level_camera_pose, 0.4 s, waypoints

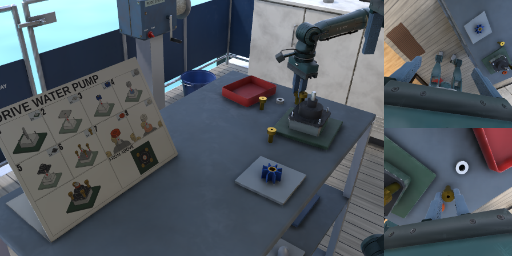R 376 593 1197, 0 100 1, -34 -1 94, 26. L 334 242 614, 0 100 0, -9 0 100, 110. Base. Camera 1510, 0 53 85, 100 -1 0
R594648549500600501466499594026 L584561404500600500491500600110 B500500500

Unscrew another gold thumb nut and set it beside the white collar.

R594650549501600501466500594016
